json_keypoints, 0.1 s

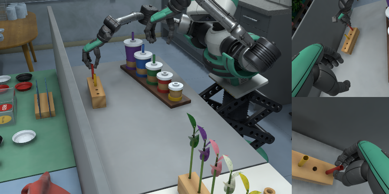R 720 -114 909, 0 -1 -100, 96 -26 0, 8, tips 15 35 124, 21 58 126, 4 57 126, -12 59 122, -28 59 110. L 499 204 1112, 1 0 -100, -71 70 0, 44, tips 15 -17 124, 21 -76 126, 4 -76 125, -12 -77 122, -28 -79 110. Base. Camera 922 1284 1495, -28 -83 -48, -95 32 0
{"right": {"points": [720.5, -113.4, 1028.6, 706.6, -110.4, 908.6, 733.7, -117.8, 908.6], "thumb": [15.4, 34.6, 124.5], "index": [21.2, 58.4, 125.6], "middle": [4.0, 56.9, 125.7], "ring": [-12.4, 59.0, 121.5], "little": [-27.9, 59.3, 109.7]}, "left": {"points": [497.8, 203.5, 1232.4, 475.9, 226.4, 1112.3, 521.3, 181.4, 1112.4], "thumb": [15.2, -17.3, 124.1], "index": [20.8, -76.2, 125.6], "middle": [3.6, -76.2, 125.4], "ring": [-12.5, -77.1, 121.8], "little": [-27.6, -78.9, 109.6]}, "base": [0.0, 0.0, 0.000]}

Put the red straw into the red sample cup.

{"right": {"points": [720.7, -113.3, 1028.5, 708.7, -110.8, 908.5, 732.0, -117.2, 908.5], "thumb": [15.4, 38.0, 123.5], "index": [21.2, 56.3, 125.5], "middle": [4.0, 55.0, 124.7], "ring": [-12.4, 53.6, 121.5], "little": [-27.9, 56.1, 109.7]}, "left": {"points": [497.8, 203.4, 1232.3, 475.9, 226.3, 1112.2, 521.3, 181.3, 1112.4], "thumb": [15.0, -16.6, 124.2], "index": [20.8, -76.7, 125.6], "middle": [3.6, -76.3, 125.3], "ring": [-12.5, -77.3, 121.8], "little": [-27.6, -79.0, 109.6]}}
